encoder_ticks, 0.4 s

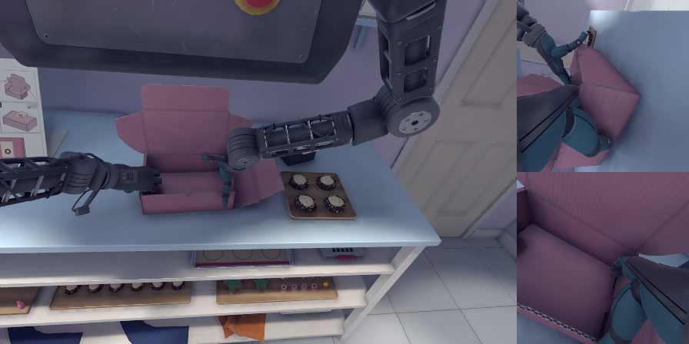R joints 12 40 -88 110 -17 -67 98, 222 -80 44, -13 9 -99, 99 -1 -13, 96, tips 15 -36 106, 21 130 107, 4 130 108, -13 131 104. L joints -37 23 -18 100 -97 23 38, 250 134 29, 64 -6 -77, 1 100 -7, 5, tips 17 -36 124, 22 -56 125, 5 -56 124, -13 -58 120. Torso joints 720. Base. Camera -376 -10 624, 74 -21 -64, -16 -98 13
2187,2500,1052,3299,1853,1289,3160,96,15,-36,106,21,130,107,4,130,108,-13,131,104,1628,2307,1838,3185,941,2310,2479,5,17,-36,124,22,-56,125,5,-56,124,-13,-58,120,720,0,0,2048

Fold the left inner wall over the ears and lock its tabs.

2187,2501,1053,3296,1859,1296,3163,96,15,-33,109,21,130,107,1,129,108,-8,128,106,1630,2299,1837,3162,1026,2304,2364,0,17,-41,123,21,-53,124,5,-55,123,-13,-58,120,719,0,0,2048
